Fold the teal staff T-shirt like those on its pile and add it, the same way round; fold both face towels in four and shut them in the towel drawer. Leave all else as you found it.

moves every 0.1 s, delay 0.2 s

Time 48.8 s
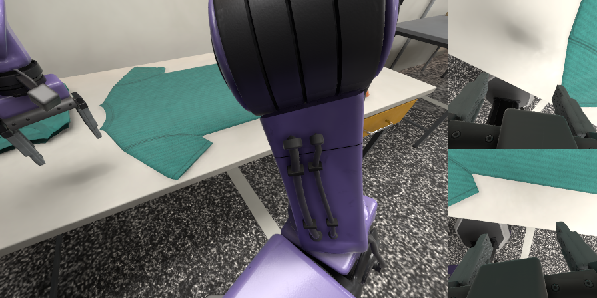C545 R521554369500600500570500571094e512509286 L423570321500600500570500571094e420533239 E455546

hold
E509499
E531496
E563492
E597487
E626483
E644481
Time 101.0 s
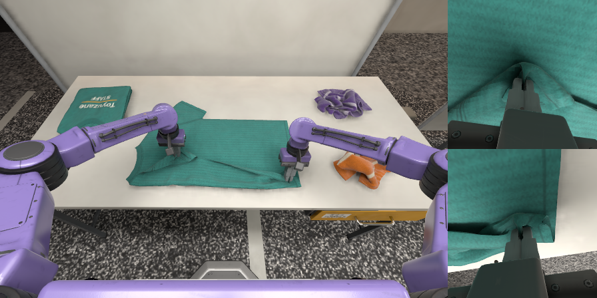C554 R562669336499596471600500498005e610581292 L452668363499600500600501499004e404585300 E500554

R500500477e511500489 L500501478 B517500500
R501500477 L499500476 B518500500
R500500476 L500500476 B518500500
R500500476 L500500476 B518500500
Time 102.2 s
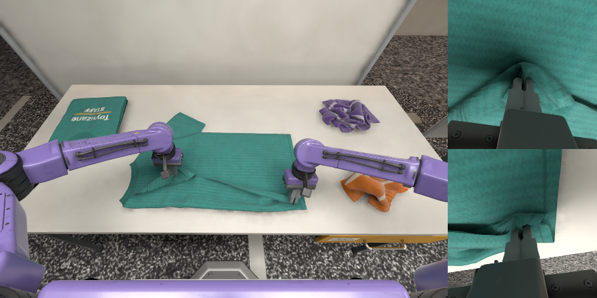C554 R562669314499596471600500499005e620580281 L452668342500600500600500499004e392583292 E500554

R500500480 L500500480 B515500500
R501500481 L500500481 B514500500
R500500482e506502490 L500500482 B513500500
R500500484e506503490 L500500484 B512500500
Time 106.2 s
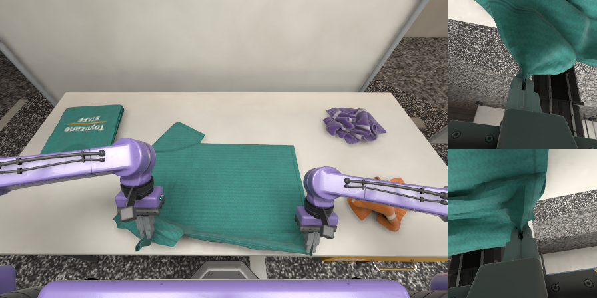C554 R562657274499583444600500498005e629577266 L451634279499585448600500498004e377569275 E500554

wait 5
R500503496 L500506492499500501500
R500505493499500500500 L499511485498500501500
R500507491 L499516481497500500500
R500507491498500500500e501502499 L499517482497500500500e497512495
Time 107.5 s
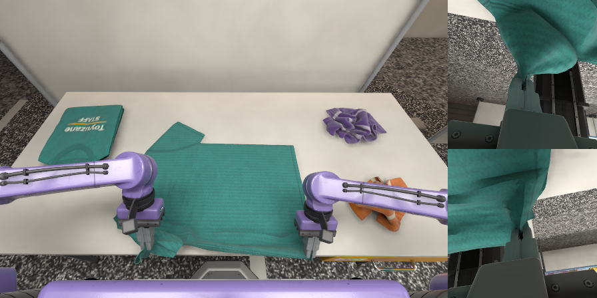C554 R562660271499581441600500498004e629578267 L451641273499583444600500498004e376573274 E500554

R500503501497500500500 L499512501496500500500
R500502504495500500500 L500510506495500500500
R501501508494500500500 L500509514494500500500
R501501512494500500500 L501508522493500500500
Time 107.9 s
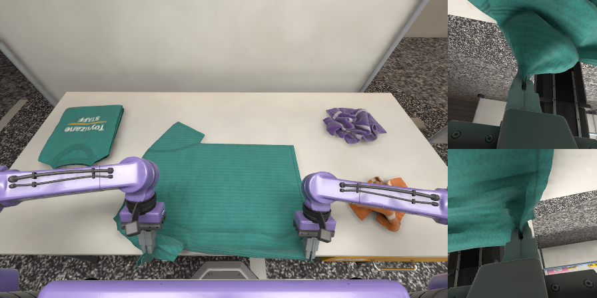C554 R562661271499579439600500498004e628579268 L451645272499581442600500498004e376574275 E500554

R501500516494500500500 L501508529493500500500
R501500518494500500500 L501507534493500500500
R501500520494500501500 L500507537494500501500e517503522
R501500521494500500500 L500507539494500501500e520506523
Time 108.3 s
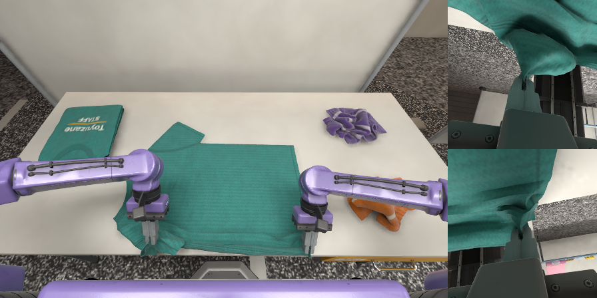C554 R563661274499575434600500498004e626579272 L451647278499576436600500499004e380575280 E500554

R501501521494500500500 L500508538494500500500
R501501520494500500500 L501508537494500500500
R501501518495500500500 L501510533495500500500
R501502517496500500500 L501512531496500500500
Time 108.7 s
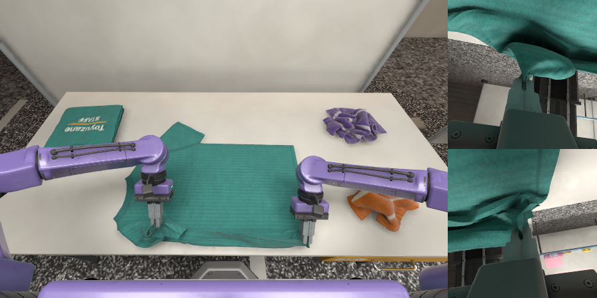C554 R563661280499570429600500498005e623579277 L451650290499572430600500499004e386577287 E500554

R501503516497500500500e491505511 L500514529496500500500
R501504515497500500500 L500515528497500500500
R500504515497500501500 L500517528497500500500
R501505515497500500500 L500518528497500500500e523514515
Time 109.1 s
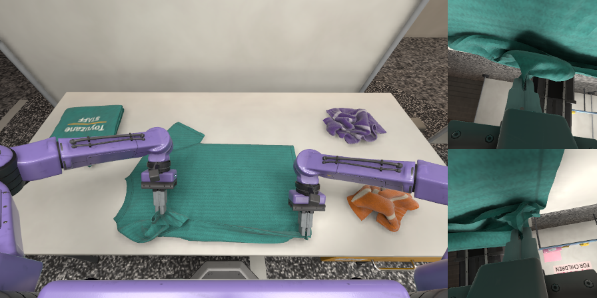C554 R563662286499567426600500498005e620580282 L451653300499568427600500499004e392578293 E500554

R501506515497500500500 L500519527497500500500e524517514
R501507515497500500500 L501520527497500501500
R501508514 L501521526497500500500
R501508514498500500500 L501521525497500500500
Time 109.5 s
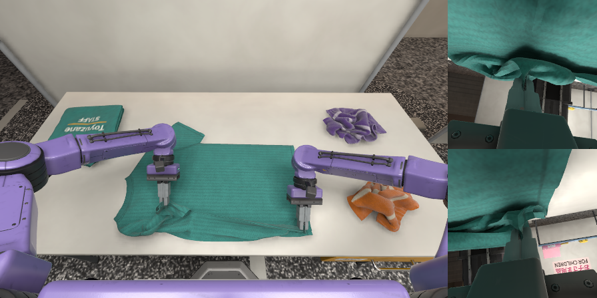C554 R563664291499564423600500498005e616582286 L451660310499564424600500499004e401584299 E500554

L500516518
R500503506499500500500
R500501502
hold
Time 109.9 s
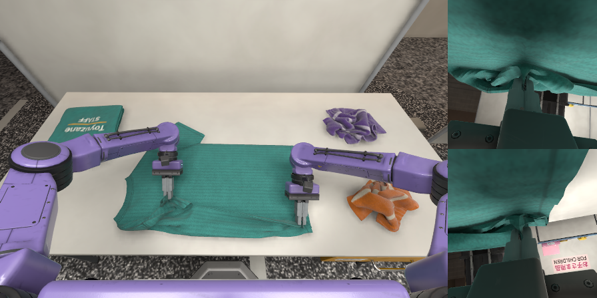C554 R564666294499563422600500498005e613583288 L452665316499562422600500499004e407587301 E500554

hold
hold
hold
hold
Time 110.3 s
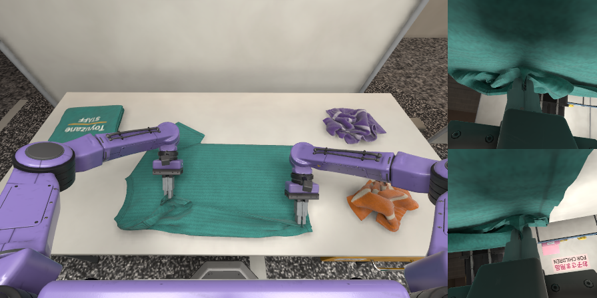C554 R564666295499562422600500498005e613583289 L452666316499562422600500499004e409588302 E500554

L500500500
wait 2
R501500504499500500500 L500501503499500501500
R501501508498500500500 L499501506498500501500
R501501512497500500500 L499501509497500501500
R502502516496500500500 L498501511497501500500
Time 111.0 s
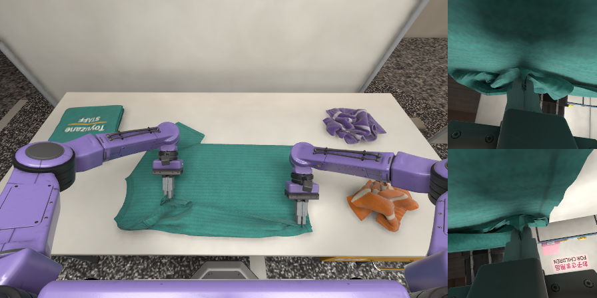C554 R564666295499562422600500498005e613583289 L452666317499562422600500499004e409588302 E500554

R502501518496500500500e487506510 L498502512496501500500
R502501519496500500500 L498502513496501500500
R502501519496499500500 L498502513496500501500
R502502518496499500500 L498502513496500500500
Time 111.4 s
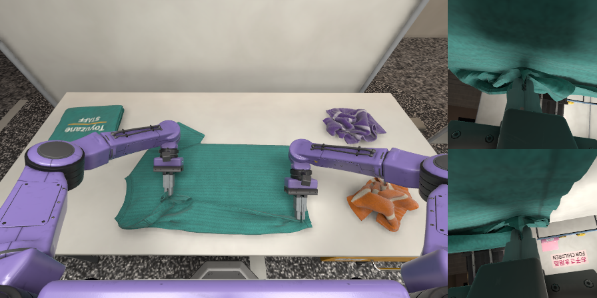C554 R564667299499559419600500498005e609584292 L451666320499560420600500499004e413589304 E500554

R502502517496499500500 L498502512496500500500
R502501514497500500500 L498501510
R501501510 L499500507
L500500504
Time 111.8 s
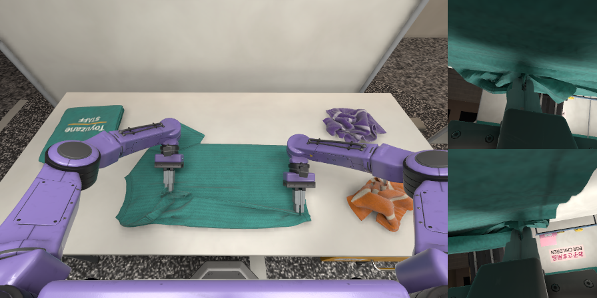C554 R565667305499556417600500499005e604586296 L451667324499556417600500499004e420591305 E500554

hold
hold
hold
hold
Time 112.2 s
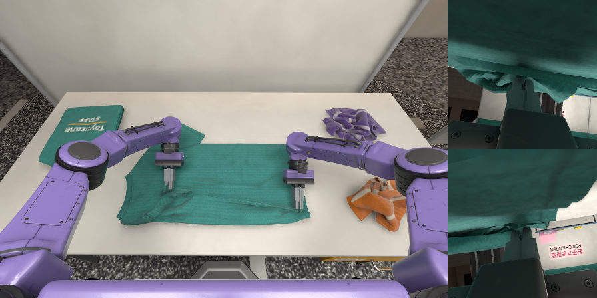C554 R565667307499554416600500499005e602587297 L450667325499555416600500499004e423592306 E500554

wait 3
R499494498 L500490496
R499489495501500500500 L500479491501500501500e476483498
R498485492502500500500 L500469486
R498483490503500500500 L500466481502500500500
R497483488 L501465478502500500500
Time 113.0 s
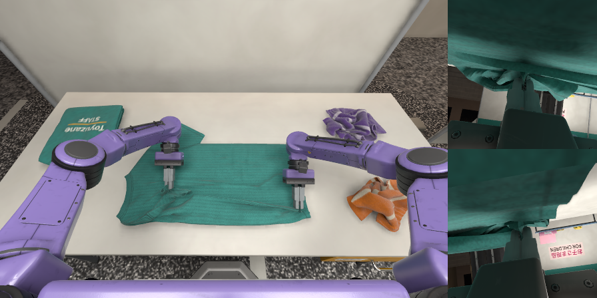C554 R565666307499554416600500499005e602586297 L451664324499555416600500498004e420590305 E500554

R498484487502500500500 L501466476502500500500
R498485486502500500500e515492489 L501467475502500500500e468477488
R498486485502500500500 L501468473
R498486483 L501469469
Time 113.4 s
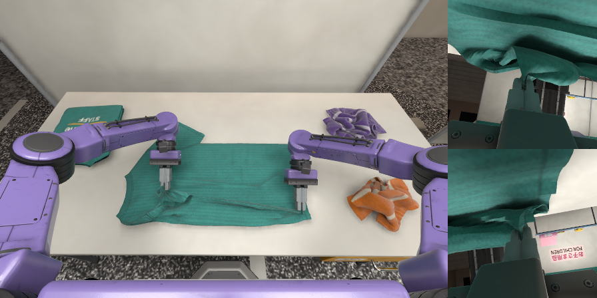C554 R564661304499557418600500499004e607581295 L451654318498557418600500498004e410582304 E500554

R498486480 L501469465
R499487477 L501469461500500500500
R499487474 L501469457e471482479
R499488472 L501470454e472486478
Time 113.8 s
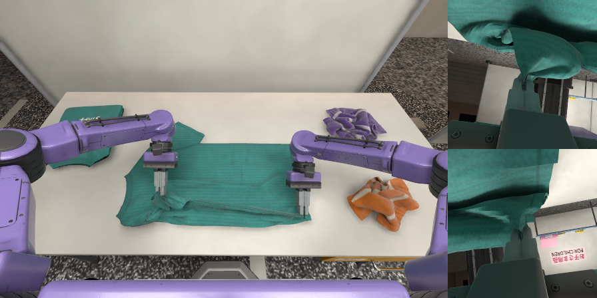C554 R564656299499558419600500499004e612579291 L451644309498559419600500498004e400575299 E500554

R499489471 L501473451e473490477
R499491472 L500478452e475493477
R499493473 L500484453
R499497475 L500491456
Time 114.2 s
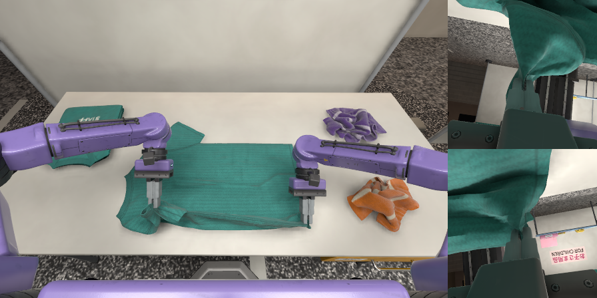C554 R563653290499558419600500499004e616576286 L451635296499559419600500498004e391570293 E500554

R499500477499500500500 L500498458498500500500
R499503479498500500500 L499505460
R499506480e505506493 L499509461497500500500e487511487
R499508481497500500500e504508494 L499513462
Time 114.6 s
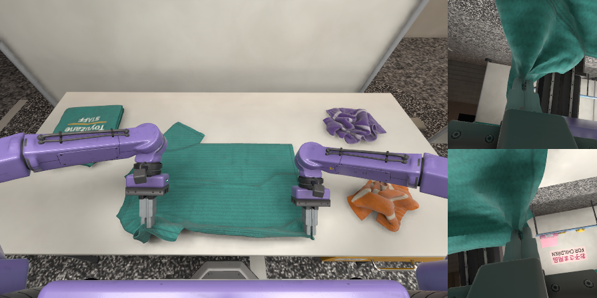C554 R563651282499558419600500499004e620576282 L451631282498559419600500498004e385569286 E500554

R499509482 L499516463498500500500
R499510482498500500500 L500519464498500500500
R499511483498500500500 L500520466498500500500
R499511484 L500521467498500500500
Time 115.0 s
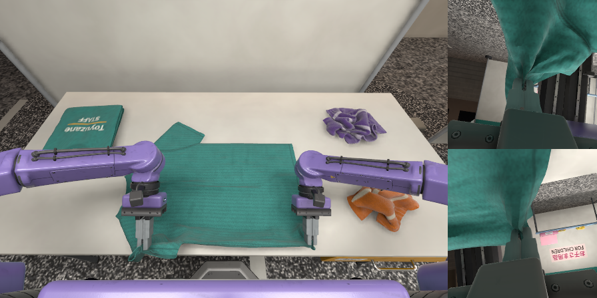C554 R563653276499556417600500499004e621578280 L451636269498556417600500498004e381573281 E500554

R499511485498500500500 L499521469498500500500
R499510486 L499521471
R499509487 L499522472e495515492
R500509487 L500522473
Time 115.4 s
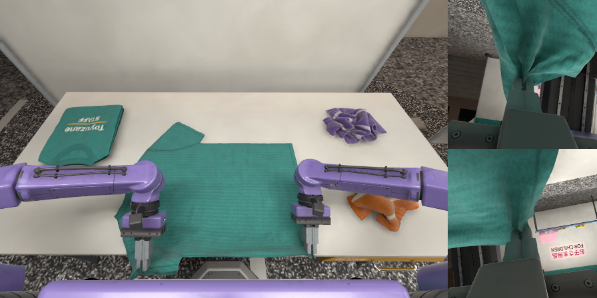C554 R562657271499555416600500499004e621580279 L451641260499555416600500498004e380576280 E500554

R500509487 L500523474
R500510488 L500525475
R500510489 L499527476
R499510490 L499528477
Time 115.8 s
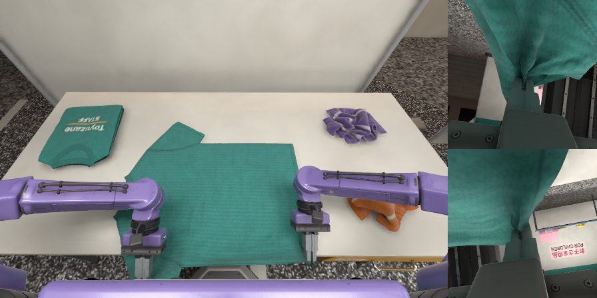C554 R562659267499554416600500499004e622581279 L451648251498554416600500498004e379581278 E500554

R499509490 L499529479
R499509491e501508496 L500530480e503520497
R500509492 L500529482e503519497
R500507495 L500522487e502515497
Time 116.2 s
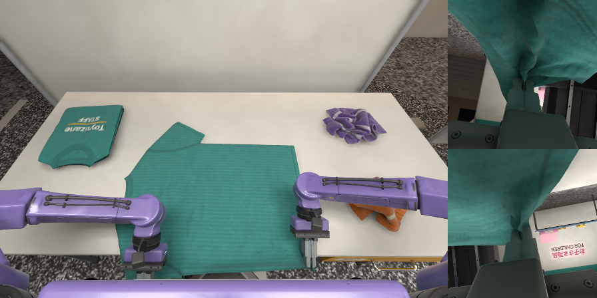C554 R562663264499554416600500499004e622583278 L451658243499554416600500498004e380587277 E500554

Le501507499
R500502499
hold
hold
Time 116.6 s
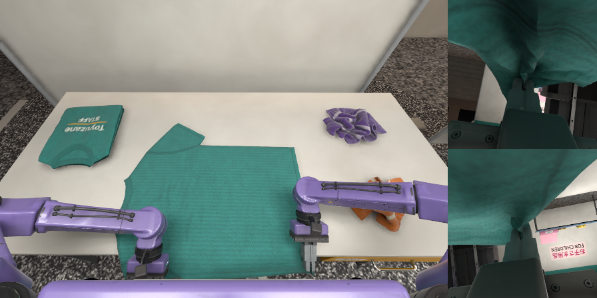C554 R562665262499554416600500499004e622585277 L451664239499554416600500498004e380590277 E500554

hold
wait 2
R500497502 L500491506
R500494504 L500482512
R500492506 L499474518
